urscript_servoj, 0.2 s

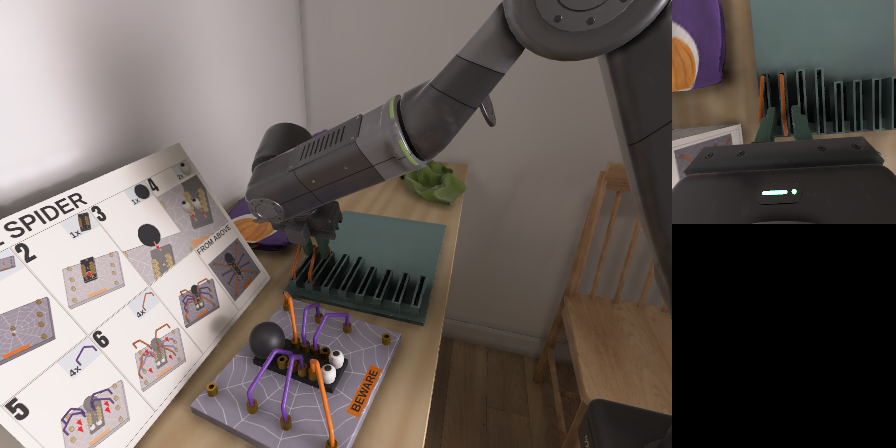R joints 5 45 73 -26 62 98, 629 -196 79, 0 -39 -92, -100 1 0, 22. Torso joints 357. Base. Camera 392 351 459, 30 -82 -48, -94 -33 -2
servoj([0.0875, 0.7887, 1.2801, -0.4589, 1.0846, 1.7174])
rq_move(205)
set_torso([0.357])
set_base([0.000, 0.000, 0.0000])

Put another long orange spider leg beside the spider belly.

servoj([0.0877, 0.7889, 1.2792, -0.4582, 1.0863, 1.7162])
rq_move(255)
set_base([0.000, 0.000, 0.0002])
